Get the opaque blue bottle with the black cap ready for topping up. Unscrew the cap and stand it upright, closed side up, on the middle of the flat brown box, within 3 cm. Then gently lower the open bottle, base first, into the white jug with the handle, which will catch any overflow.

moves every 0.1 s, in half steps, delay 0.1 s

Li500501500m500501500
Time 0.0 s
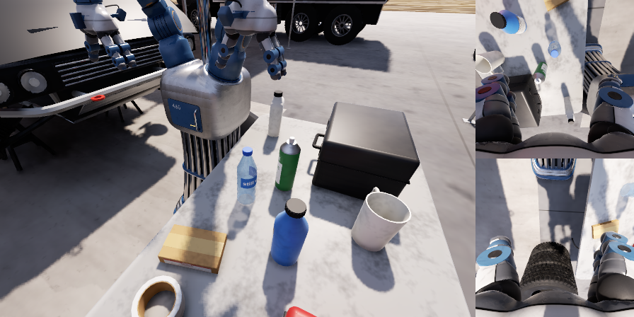C538 R413533404500600500586500449114t500428616i515570617m485570617e400457477 L505529372500600500414500551115t500572616i515429617m485429617e517450445

L503502497500504500500t500495500i500506500m500506500
L505506491500512500500t500488500i500512500m500512500
L511512481500522500500i500512500m500512500
L517518470500534500500t500489499i500511499m500511499
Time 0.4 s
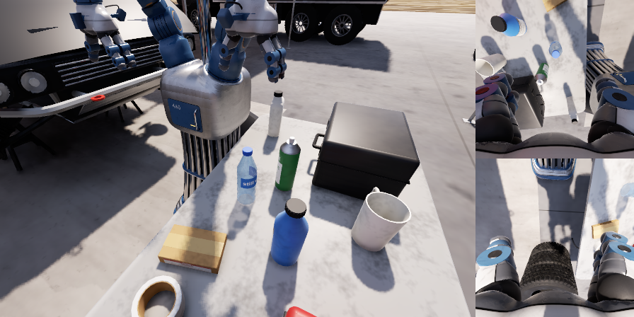C538 R413533404500600500586500449114t500428616i515570617m485570617e400457477 L507532369500600500422500562099t500562616i515441618m485441618e516451442

L522526461500544500500t500490499i500511499m500511499
L526530454500550500500t500489500i500511500m500511500
L527530452500554500500t500499500i500501500m500501500
L527530452500556500500t500492500i500506500m500506500
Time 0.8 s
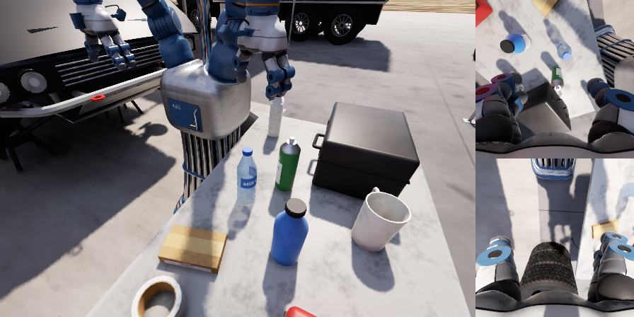C538 R413533404500600500586500449114t500428616i515570617m485570617e400457477 L512538359500600501452499588082t500554616i515449617m485449617e514455432

L527530452497556500500t500497500i500503500m500503500
L527532452497554500500t500495500i500505500m500505500
L528532453500554500500t500497500
L528532453500554500500t500488499i500509499m500509499
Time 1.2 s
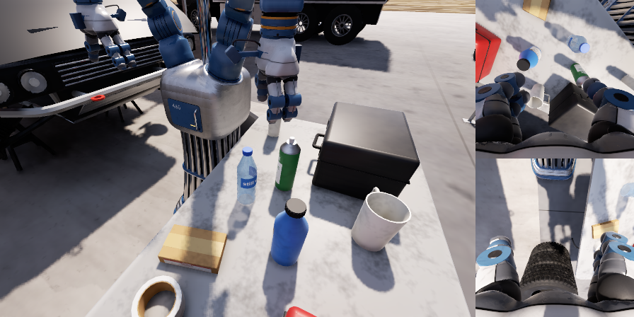C538 R413533404500600500586500449114t500428616i515570617m485570617e400457477 L518544349500600500487500599074t500549616i515453617m485453617e514463422

L527534452500556500500t500498500i500501500m500501500
L526534454498556499500t500494500i500505500m500505500
L526536456497554500500t500504500i500497500m500497500
L525538458499554502500t500503500
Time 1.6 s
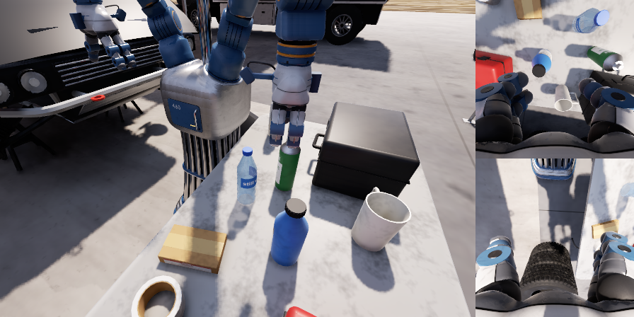C538 R413533404500600500586500449114t500428616i515570617m485570617e400457477 L524552339500600500529500596065t500544616i515457617m485457617e516474412

L522542458500556500500
L522544458498556499500
L521546463498554499500
L518550469500554500500
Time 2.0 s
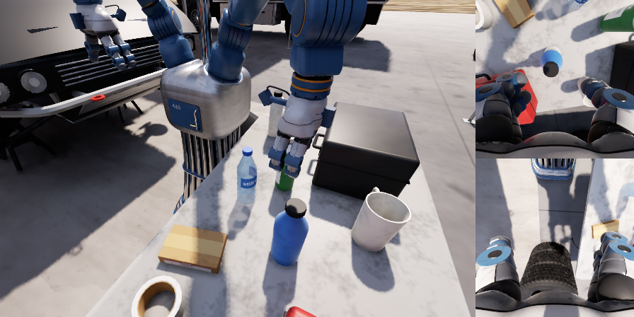C538 R413533404500600500586500449114t500428616i515570617m485570617e400457477 L529562329500600500566500575071t500547616i515454617m485454617e518487403

L515550476500552500500
L511548483497546500500
L506538490497536500500
R500498503 L503526497500524500500
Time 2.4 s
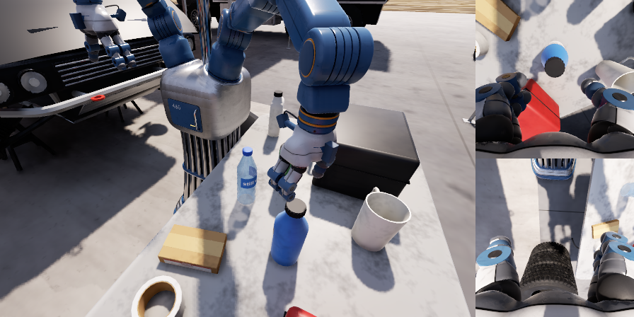C538 R413533404500600500586500449114t500428616i515570617m485570617e400457477 L531573325500600500589500546071t500547616i515454617m485454617e520498399

L500514500500512500500
L500504500
hold
hold
L500508500t500497500i500504500m500504500
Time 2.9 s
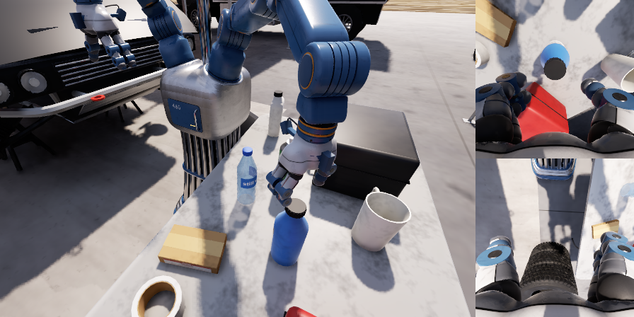C538 R413533404500600500586500449114t500428616i515570617m485570617e400457477 L531575325500600500590500543071t500547616i515454617m485454617e520499399

L500520500t500495500i500505500m500505500
L502534501
L502546501t500495500i500505500m500505500
L500552500t500495500i500505500m500505500
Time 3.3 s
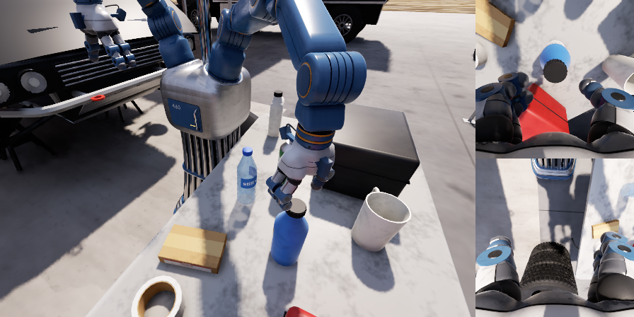C538 R413533404500600500586500449114t500428616i515570617m485570617e400457477 L531580325500600500590500543063t500543616i515458617m485458617e521503398

L499550502t500495500i500505500m500505500
L500536500t500495500i500505500m500505500
L500522500t500495500i500505500m500505500
L500510500t500495500i500505500m500505500
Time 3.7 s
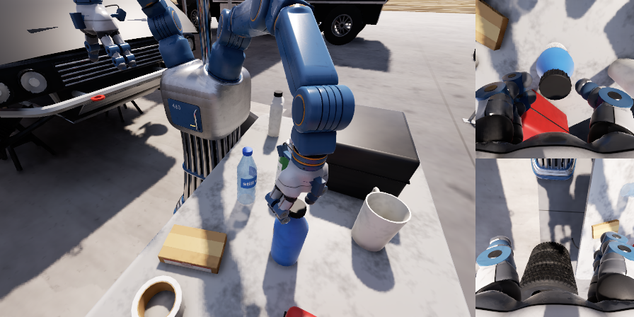C538 R413533404500600500586500449114t500428616i515570617m485570617e400457477 L531590325500600500590500543053t500538616i515463617m485463617e521508396

Lt500495500i500505500m500505500
Lt500495500i500504500m500504500
Lt500495500i500505500m500505500
L500498500500502500500t500497500
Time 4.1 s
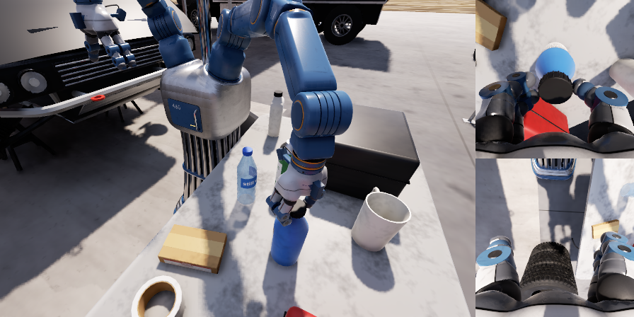C538 R413533404500600500586500449114t500428616i515570617m485570617e400457477 L531591325500600500590500543043t500533616i515467617m485467617e521508396

Lt500501500i500504500m500504500
Lt500501500i500504500m500504500
Li500504500m500504500
Li500504500m500504500
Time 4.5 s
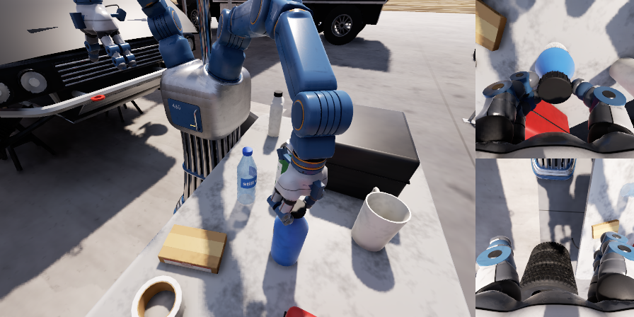C538 R413533404500600500586500449114t500428616i515570617m485570617e400457477 L531591325500600500591500542039t500533616i515472617m485472617e521508396

Li500505500m500505500
hold
Li500499500m500505500
L502500501t500495498i500503499m500502499
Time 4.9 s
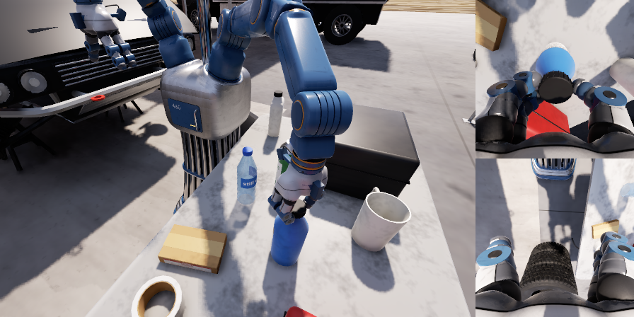C538 R413533404500600500586500449114t500428616i515570617m485570617e400457477 L531591325500600500591500542036t500534616i515475618m485475618e520508396

Lt500486495i500509496m500508496
Lt500480491i500515493m500513493
Lt500485494i500512495m500511495
Lt500485494i500512495m500511495
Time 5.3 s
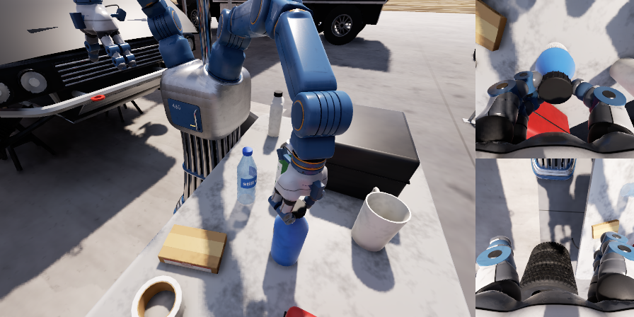C538 R413533404500600500586500449114t500428616i515570617m485570617e400457477 L531591325500600500591500542033t500531615i516475617m484476617e521508396

Lm501512495
L499496502t500485494i499513495
Lt500484493i499513494m501512494
Lm501513494
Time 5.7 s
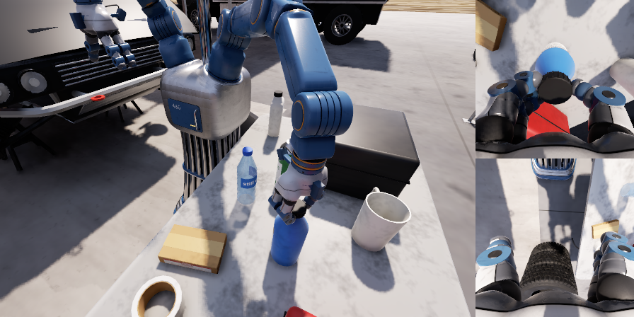C538 R413533404500600500586500449114t500428616i515570617m485570617e400457477 L531591325500600500591500542033t500531615i516476617m485476617e521508396

Li499514494
Lt500483493
Li499514493m501514493
R503504500497498500500t500504500i500495500m500495500 L502488501t500482492i499515493
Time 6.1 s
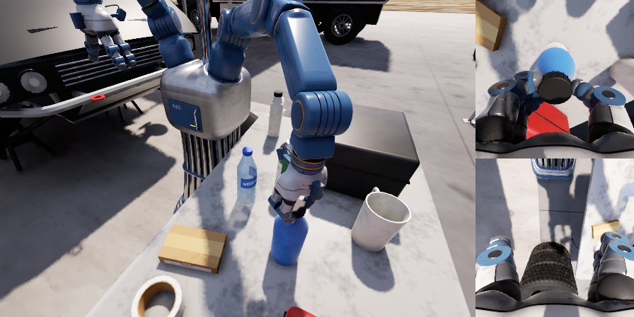C538 R413533404500600500586500449114t500428616i515570617m485570617e400457477 L531591325500600500591500542033t500531615i516476617m485476617e521508396

R507514498491494498500t500509500i500491500m500491500 L499476502
R514526499484490497500t500508503i500496502m500496502 L496456502498510499500t500480491i499517492m501516492
R520540498474484497500t500500499i500500499m500500499 L491434505500526500500
R528552495467480496500t500503499i500497499m500497499 L478418511500542500500
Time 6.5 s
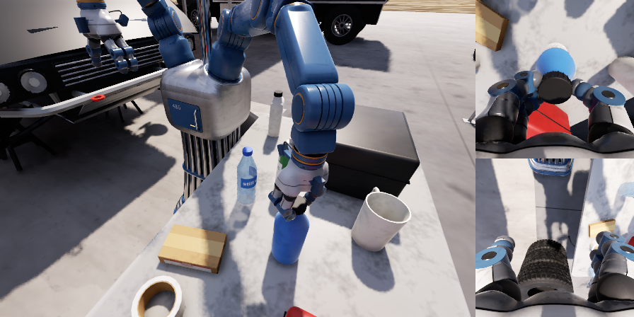C538 R415537403502600491589495454107t500435617i515565618m485565618e399456480 L530585325500600500593500537032t500530615i516476617m485476617e521502398

R532560493464476493500t500501499i500498499m500498499 L460418516500552500500i498517491
R535564493461474494500t500503499i500497499m500497499 L444430524500556500500
R535566493458474494500t500504501i500497501m500497501 L429446529500558500500
R536568491460474492500t500513502i500489502m500489502 L422462531500558500500
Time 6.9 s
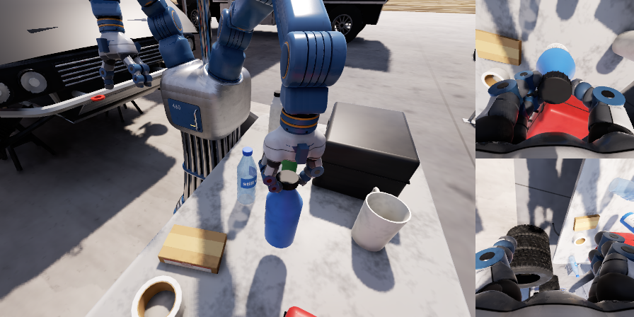C538 R422551401510593465595481475103t500437616i515562618m485562618e398456480 L520569329500600500600500497032t500530615i516476617m485476617e518487403

R538568492460474492500t500501500i500499500m500499500 L418478533500556500500
R540568492460474492500t500507501i500494501m500494501 L415490536503556500500
R540566492460474492500t500495498i500504498m500504498e586530434 L417494540503556500500
R535564490458474494500i500503499m500503499e564552423 L419496544500556500500
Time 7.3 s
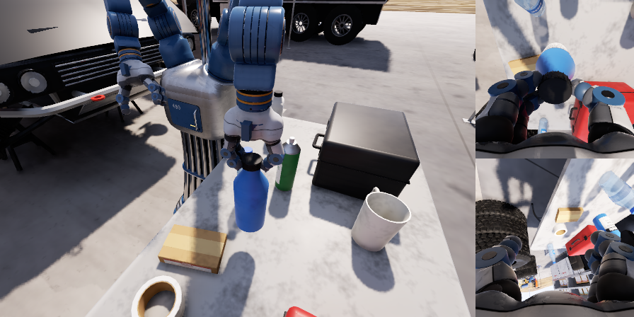C538 R432568399526576440595471505091t500443617i515557619m485557619e412460469 L499566338500600500586500450032t500530615i516476617m485476617e514479407

R530566489458474494500e545572415 L421494548500558500500
R533566488458474494500t500497499 L423494555500558500500
R534566487458474494500 L429496560500556500500
R537566487458474494500 L438496568502556501500
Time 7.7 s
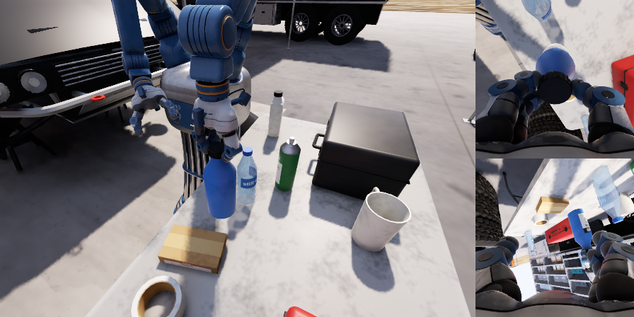C538 R438581396541556428591472530099t500439616i515560618m485560618e419478451 L484566348501600500560499420032t500530615i516476617m485476617e511473411

R537568487458474494500 L443494575502558501500
R537566484458474494500 L450498578500558500500
R539564481460474492500 L456506581500556500500
R545558475460474492500 L461516575502554501500
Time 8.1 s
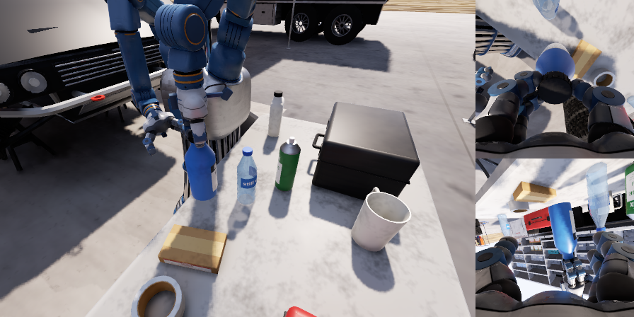C538 R448598392560527425580482557099t500438616i515560618m485560618e418506439 L471567367500600499514499401032t500530615i516476617m485476617e511467416

R547550466460476492500 L470530561502548501500
R550540461461476494500 L481536541500538500500
R554530457467480496500 L491532521500528500500
R553518455477486496500 L496520507500516500500
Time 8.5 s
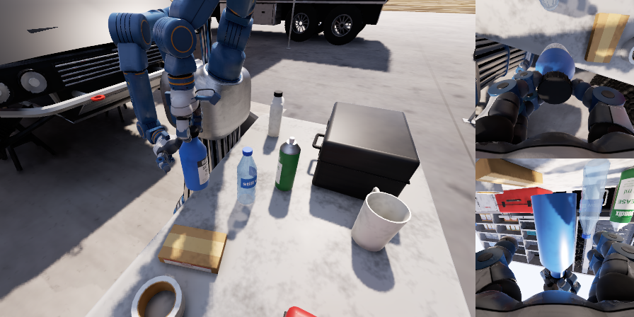C538 R457606384573506432569496573099t500438616i515560618m485560618e421529436 L466574376500600500486500401032t500530615i516476617m485476617e509468415

R549510460
R540506468
R532502474
R520500483
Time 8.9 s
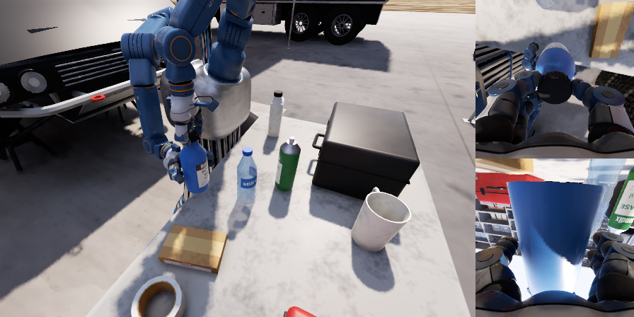C538 R467608376576500435565500576099t500438616i515560618m485560618e425535437 L466576377500600500481500402032t500530615i516476617m485476617e509469414

R508500494
Lt500481491i497517491m502516492
hold
hold
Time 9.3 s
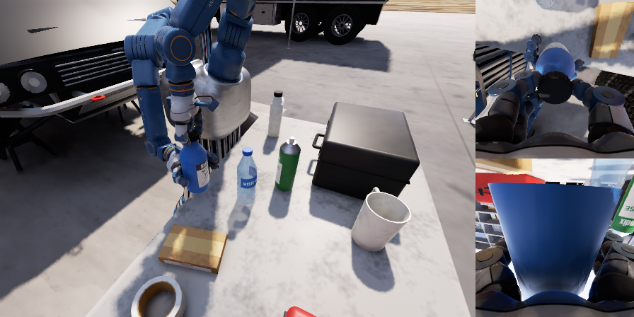C538 R469608374575500434566500575099t500438616i515560618m485560618e425536437 L466576377500600500481500402032t500530615i516476617m485476617e509469414

hold
hold
Rt500503500i500498500m500498500
Rt500505500i500496500m500496500 L502494501
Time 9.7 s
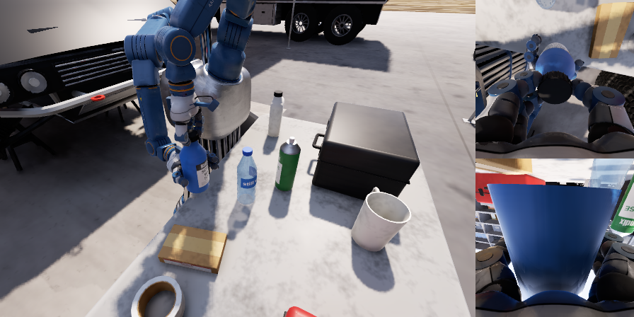C538 R469608374575500434566500575099t500438616i515560618m485560618e425536437 L466576377500600500481500402032t500530615i516476617m485476617e509469414

Rt500505500
Rt500505500i500496500m500496500
Rt500505500i500496500m500496500 L499496502
Rt500505500i500496500m500496500
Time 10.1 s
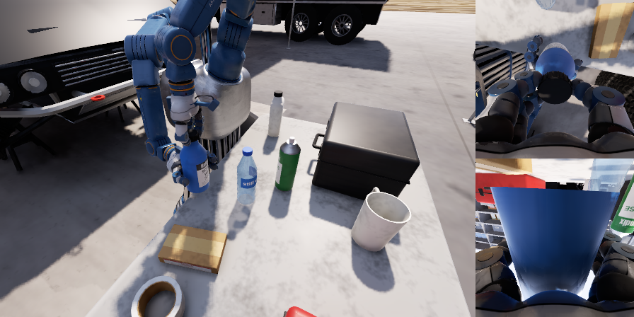C538 R469608374575500434566500575090t500443616i515556618m485556618e425536437 L466576377500600500481500402032t500530615i516476617m485476617e509469414

Rt500505500i500496500m500496500
Rt500505500i500496500m500496500
Rt500505500i500496500m500496500
Rt500505500i500496500m500496500
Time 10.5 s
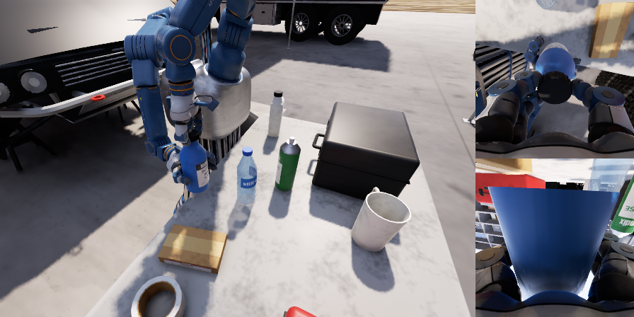C538 R469608374575500434566500575080t500449616i515552618m485552618e425536437 L466576377500600500481500402032t500530615i516476617m485476617e509469414

Rt500505500i500495500m500495500
Rt500505500
Rt500499500i500495500m500495500 Li496517490
Rt500499500i500495500m500495500
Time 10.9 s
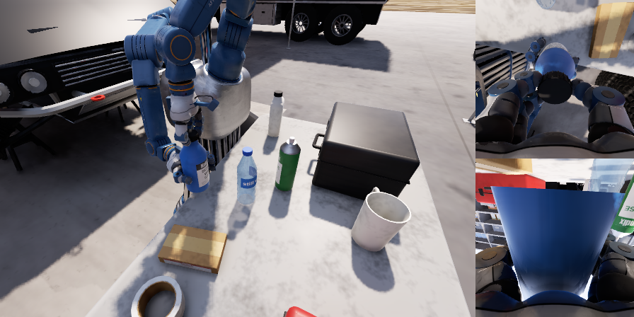C538 R469608374575500434566500575072t500453616i515548618m485548618e425536437 L466576377500600500481500402032t500530615i516476617m485476617e509469414

Rt500498500i500495500m500495500
Ri500495500m500495500
Ri500495500m500495500
Ri500495500m500495500
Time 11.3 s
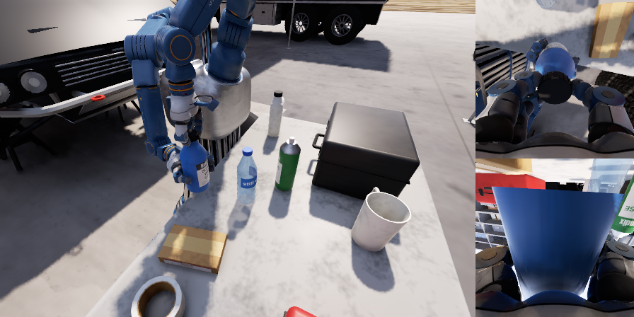C538 R469608374575500434566500575069t500452616i515543618m485543618e425536437 L466576377500600500481500402032t500530615i516476617m485476617e509469414

Ri500495500m500495500
Ri500495500m500495500
Ri500495500m500500499 L502496501500488500500
Rt500504500i500497499m500497499 L502496501500476500500
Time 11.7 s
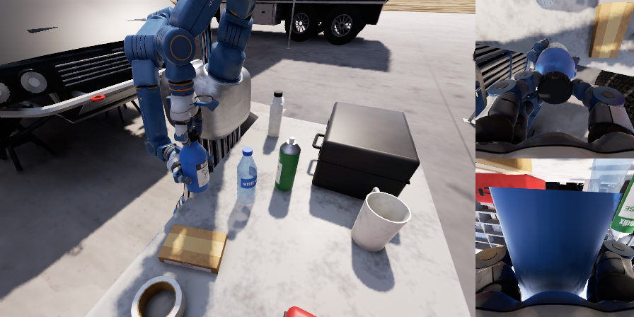C538 R469608374575500434566500575065t500451616i515538618m485539618e425536437 L466576377500600500485500401032t500530615i516476617m485476617e509469414

Rt500513499i500492498m500491498 L500496500500464500500
Rt500522496i500486496m500484496 L499496502500452500500
Rt500523495i500483495m500482495 L502496501498438499500
Rt500521494i500480494m500478494 L502496501498426499500i493516491m500517491
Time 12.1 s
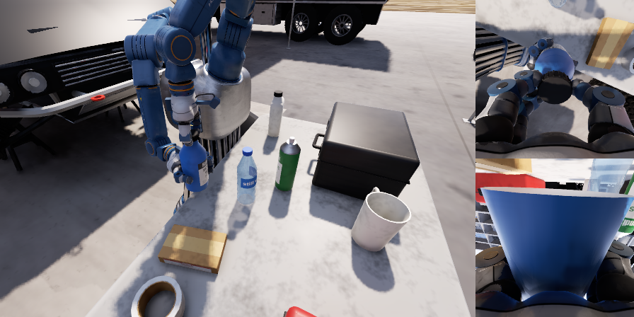C538 R469608374576500435565500576056t500458615i515536617m485538617e426536437 L466576377500600500520500402032t500530615i518477616m487475617e507468415

L503496500498410499500
L503496500498396499500
R499498502 L500496500498392499500
L500496500500392500500
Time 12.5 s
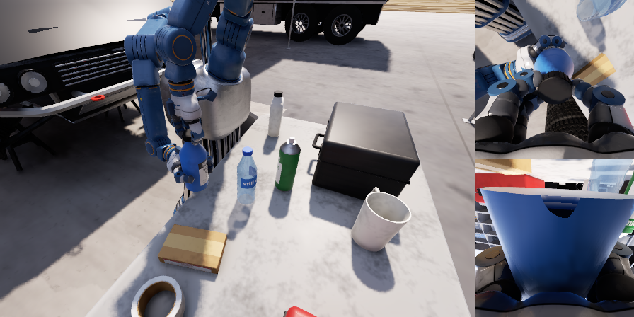C538 R469608374576500435565500576055t500459615i515535617m485537617e426536437 L466576377500600500575500434032t500531616i516476616m485476616e503466416

L502496501498394499500
L502496501498394499500
L502496501498394499500
L502496501498394499500
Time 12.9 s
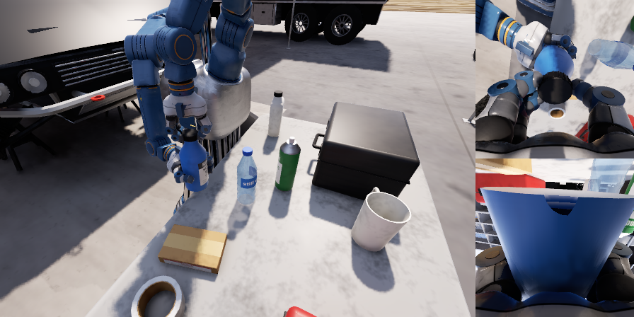C538 R469608374576500434566500576055t500459615i515535617m485537617e426536437 L466575377500600500599500510032t500531616i516476616m485476616e498464418

L502498501500394500500
L500498500500394500500
L500498500500392500500
L499498502498394499500
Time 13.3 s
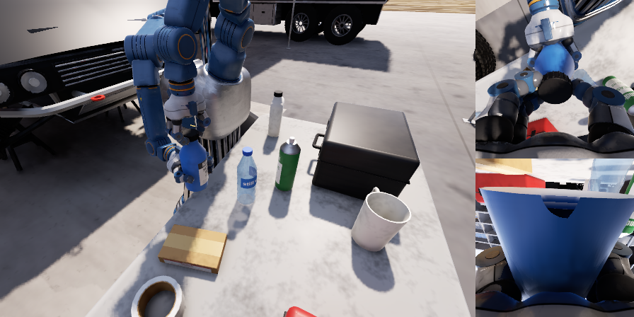C538 R469608374575500434566500575055t500459615i515535617m485537617e425536437 L466575377500600500560500580032t500531616i516476616m485476617e492462420

L499498502498394499500
L502498501498394499500
L502498501500394500500
L500498500497394500500
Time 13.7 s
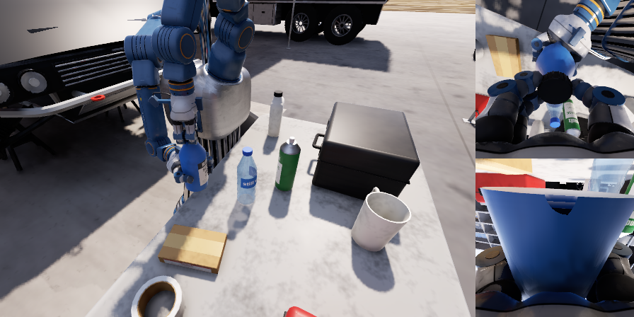C538 R469608374576500435565500576055t500459615i515535617m485537617e425536437 L466575377500600501483499598032t500530615i516476616m485476617e486461422

L500498500498394499500
L500498500498394499500
L500498500498394499500
L502498501498394499500
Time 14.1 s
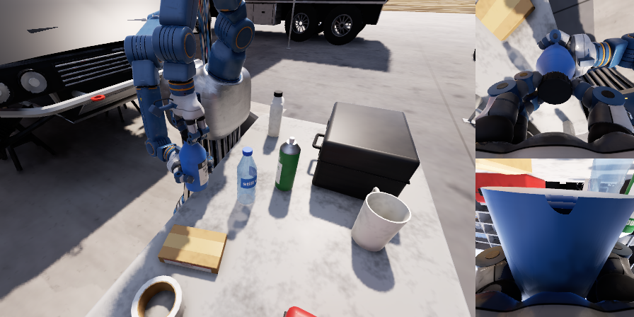C538 R469608374576500435565500576055t500459615i515535617m485537617e425536437 L466575377500600501416500554032t500530615i515476617m484476617e478461425

L502500501498394499500
L502500501498398499500
L500500500498416499500
L500500500498440499500
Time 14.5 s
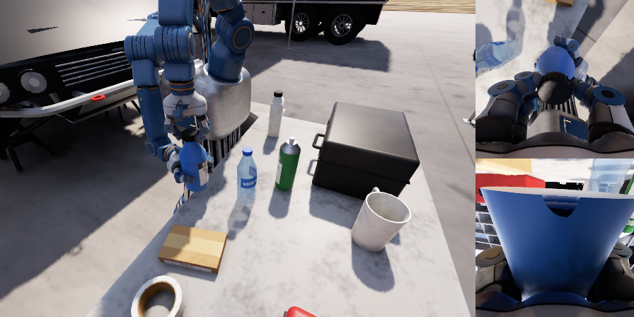C538 R469609374576500435565499576055t500459615i515535617m485537617e425536437 L466575377500600500402500479032t500530615i515475617m484476617e470462427

L502498501500468500500
hold
hold
hold
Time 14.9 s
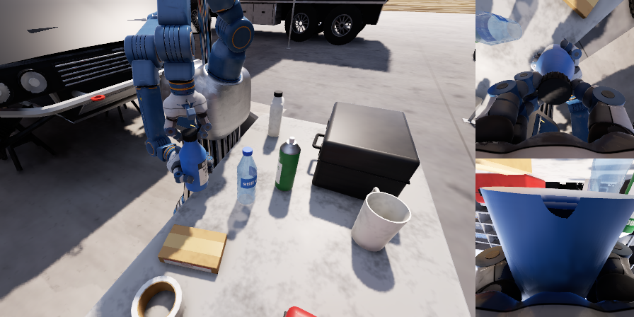C538 R469608374576500435565499576055t500459615i515535617m485537617e425536437 L466575377499600500409499459032t500530615i515475617m484476617e469462428

L499502502t500486494i498513494m502513494
Lt500495498i499505498m501505498
L502500501t500501500i500499500m500499500
L502498501t500501500
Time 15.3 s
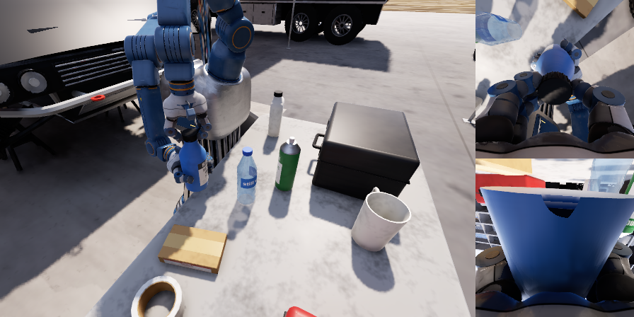C538 R469609374576500434566499576055t500459615i515535617m485537617e425536437 L466575377499600500409499459033t500531615i515475617m484476617e469462428

L500496500t500501500i500498500m500498500
L500492500501504498500t500502500i500498500m501498500
L499494502500522500500t500506500i500493500m501493500
L500496503500546500500t500511500i500488500m502486500
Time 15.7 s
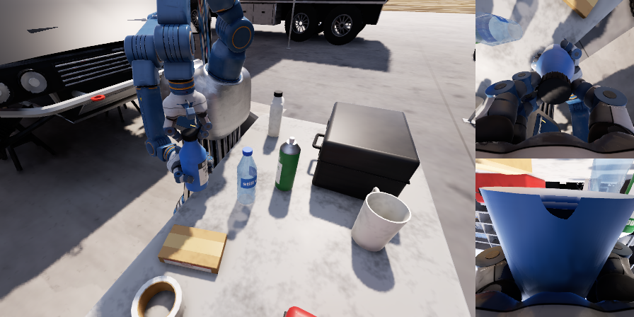C538 R469608374575500434566500575055t500459615i516535617m485537617e425536437 L466574377500600500407500462038t500533616i515472617m483473617e469462428

L502498501500574500500t500508500i500490500m502485500
L500498500500594500500t500503500m501491500
L502500501500600500500m500497500
L502498501500600500500
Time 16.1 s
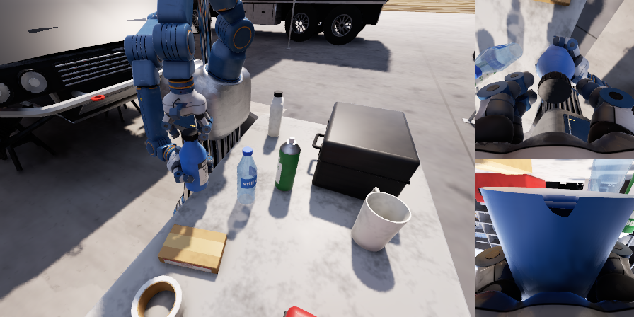C538 R469608374575500434566500575055t500459615i516535617m485537617e425536437 L466574377500600500402500522057t500541616i515463617m485461617e476461426

L500498503500602500500
L499498502499602502500
L500500500499600502500
L502500501500600500500
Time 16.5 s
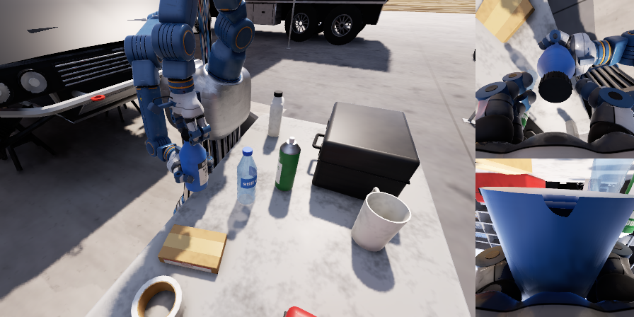C538 R469608374575500434566500575055t500459615i516535617m485537617e425536437 L466574377500600500447500585056t500540616i515462617m485461617e484461424

L500498503500602500500
L500498503500602500500
L502500501500600500500
L500500500500600500500
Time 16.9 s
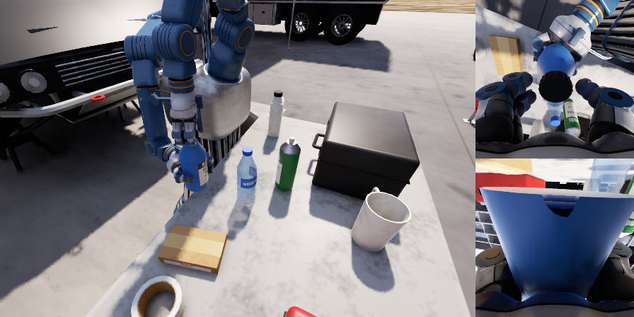C538 R469608374575500434566500575055t500459615i516535617m485537617e425536437 L466574377500600500532500595056t500540616i515462617m485461617e491461421

L500498500500602500500
L500498503500602500500
L500498503500602500500
L502500501500602500500
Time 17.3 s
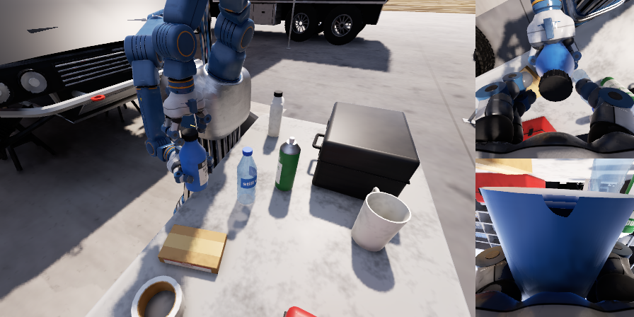C538 R469608374575500434566500575055t500459615i516535617m485537617e425536437 L466574377500600500585500553056t500540616i515462617m485461617e496463420

L500500500500600500500
L500498500500600500500
L502498501500602500500
L500500503500602500500
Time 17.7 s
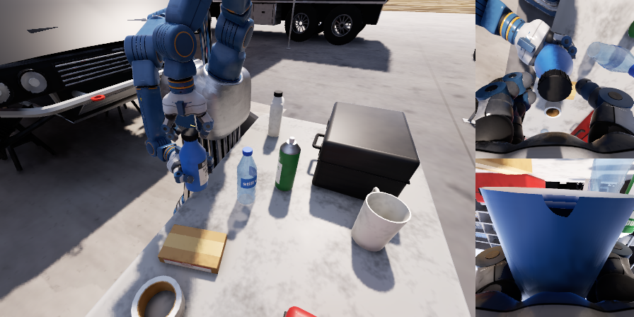C538 R469608374575500434566500575055t500459615i516535617m485537617e425536437 L466574377500600500597500477056t500540616i515462617m485461617e502464418

L499500502500602500500
L499500502500602500500
L502498501500600500500
L502498501500598500500
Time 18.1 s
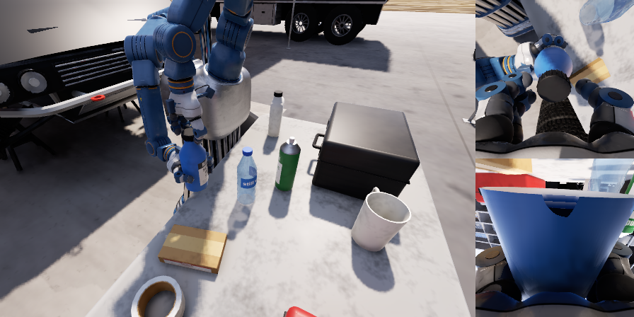C538 R469608374575500434566500575055t500459615i516535617m485537617e425536437 L466574377500600500552500415056t500540616i515462617m485461617e506466416

L502500501500582500500
L500500500500558500500
L499498502500532500500
hold
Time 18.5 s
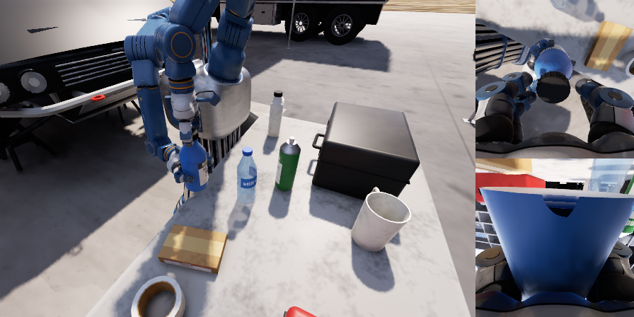C538 R469608374575500434566500575055t500459615i516535617m485537617e425536437 L466574377500600500499500400056t500540616i515462617m485461617e508468415

hold
Ri499482494m499480493 L502500501
hold
hold
